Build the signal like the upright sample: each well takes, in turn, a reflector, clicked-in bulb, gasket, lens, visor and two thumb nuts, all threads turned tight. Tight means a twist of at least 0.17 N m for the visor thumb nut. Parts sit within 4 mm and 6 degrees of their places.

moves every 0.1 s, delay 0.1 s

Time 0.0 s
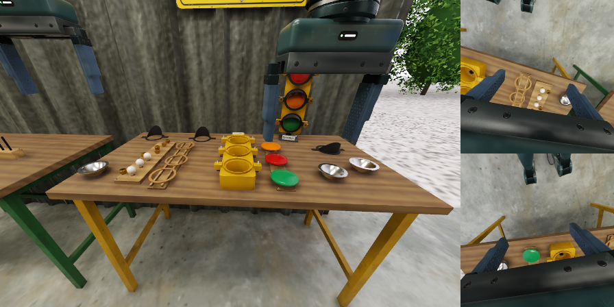C527 R528524302500600501400500498110e591488266 L422512327500600500400500497110e401491264 E498527

hold
R500498500 L500498500
R500492500e500492500 L500492500e500492500
R500484500e500483500 L500484500e500483500
R500477500e500478500 L500477500e501478500
R500473500e498478500 L500473500e503477501
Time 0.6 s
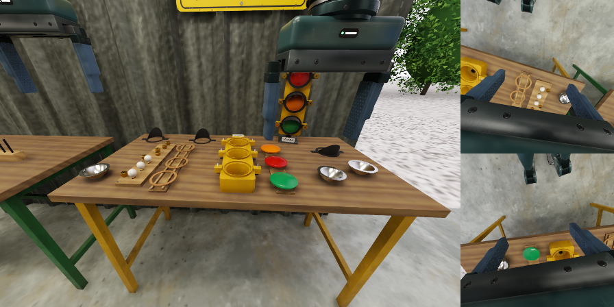C527 R528524302500600501400500498110e591489266 L422511327500600500400500497110e401492264 E498527

R500476500e499478500 L501475500e502478501
R500479500e500479500 L500479500e500479500
R500479500e500479500 L499480500e500479500
R500480500e500480500 L500480500e499480500
R500481500e500480500 L500480500e499480500
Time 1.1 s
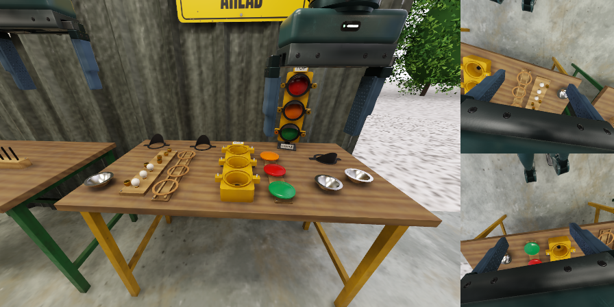C527 R528522302500600501400500498110e590489266 L422510327500600500400500497110e402492264 E498527

R500482500e501480500 L500482500e499480499
R500485500e502480500 L500485500e497481499
R500491500e502487500 L500491500e496487499
R500498500 L500498500
hold
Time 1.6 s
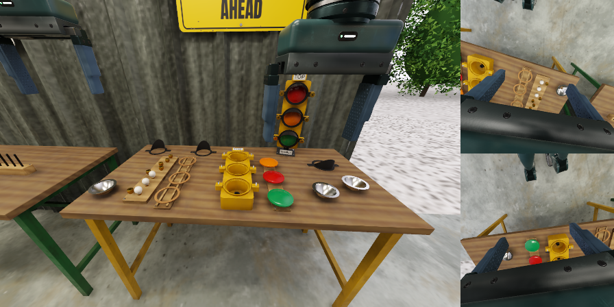C527 R528524302500600501400500498110e591489266 L422512327500600500400500497110e401492264 E498527

hold
hold
hold
L499499500
L497499499500499501500
L493499497501498501500
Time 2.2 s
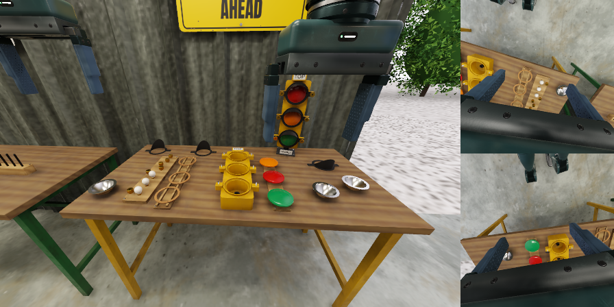C527 R528524302500600501400500498110e591488266 L422512327500600500400500497110e401491263 E498527

L487498495502497502500
L482497492502495502500e495497486
L478497490502494503500e495496483
L474496487502493503500e492497480
L470497485502492503500e490498478
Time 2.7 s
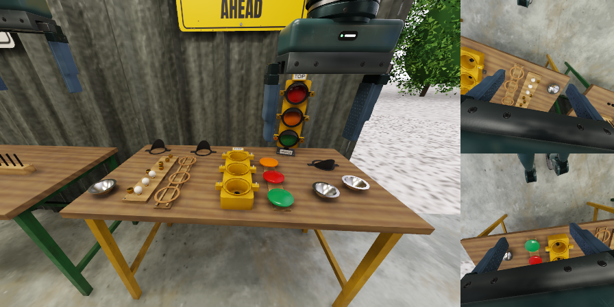C527 R528524302500600501400500498110e591488266 L413510323495600504401496489110e398490258 E498527

L466498482503491503500e489499475
L463500479503490503500e488501472
L461503476502490503500e487503470
L460506473502490502500e486506469
L459510471502489501500e485509467
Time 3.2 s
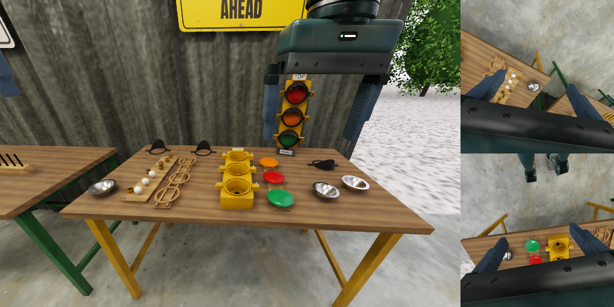C527 R528524302500600501400500498110e591488266 L393511312489599507405492471110e392491244 E498527

L459514470501489500500e484512467
L461519469501490499500e484515467
L464525469500491498500e484518468
L468530470500492497500e484522470
L472535473499493496500e485525472
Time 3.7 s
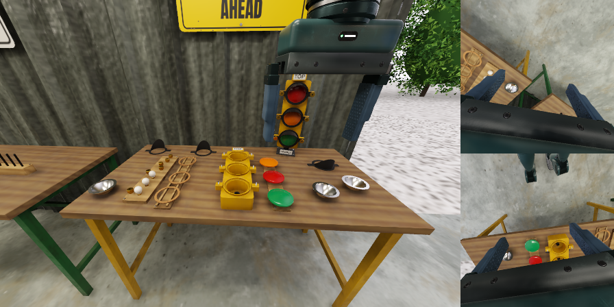C527 R528524302500600501400500498110e591489266 L372522295490599507411495454110e383498226 E498527

L477539476499495496500e485528476
L483542480499497495500e485530479
L491544485498499494500
L497546489498501494500
L502546494498503494500e487534492
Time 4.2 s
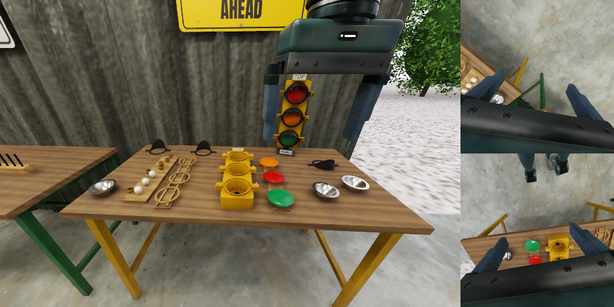C527 R528524302500600501400500498110e591488266 L363544285500600505414502449110e374514213 E498527

L506544498499505495500e488534496
L510541501499507496500e489533500
L513536504499508496500e490531504
L514532507499508497500e491528509
L515529509499509499500e493523510
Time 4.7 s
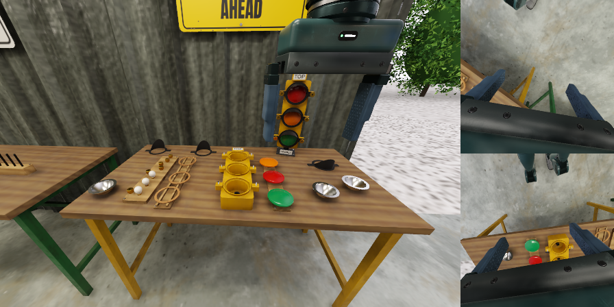C527 R528524302500600501400500498110e591488266 L368566285509600503409509459110e368532211 E498527

L515525509499510500500e494521512
L515521510499510500500e494520513
L515517511500510501500e495517514
L514514511500510502500e496514514
L513511510500510502500e497510514
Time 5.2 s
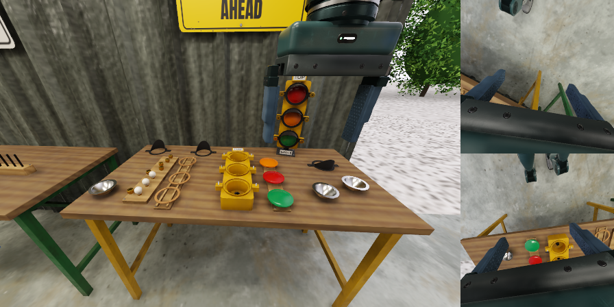C527 R528525302500600501400500498110e591488266 L376579290508600500403508476110e365544217 E498527

L512508510500509503500e497508513
L512507509501508503500e498506512
L510506508501507503500e498504511
L508504507500506502500e499502510
L506502506500505502500e498501508
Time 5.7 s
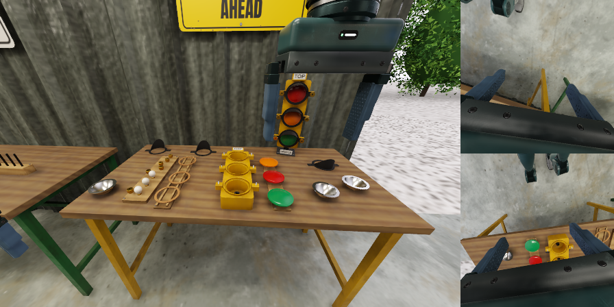C527 R528524302500600501400500498110e591488266 L382582295503600500400502492110e364547224 E498527

L505502504500504502500e499501506
L504501503501503501500e499501504
L502501502e499501502
Le500501501
L500500500500500501500
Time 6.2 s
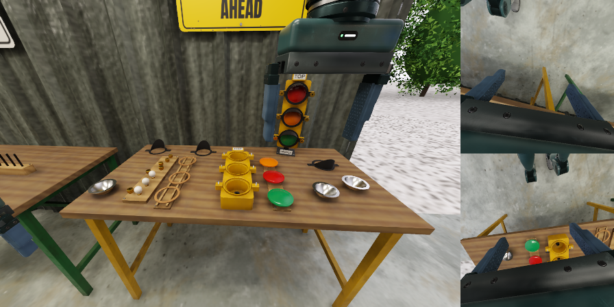C527 R528524302500600501400500498110e591488266 L384583297500600500400500497110e363548227 E498527

hold
hold
hold
B503501498
B511502494
B521505489
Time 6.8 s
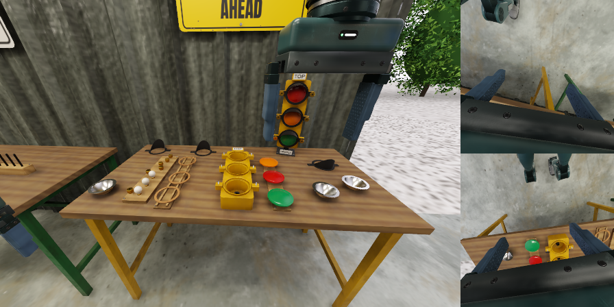C527 R528524302500600501400500498110e591488266 L384583297500600500400500497110e363548228 E498527

B532507483
B541509478
B548510474
B554511470
B561512467
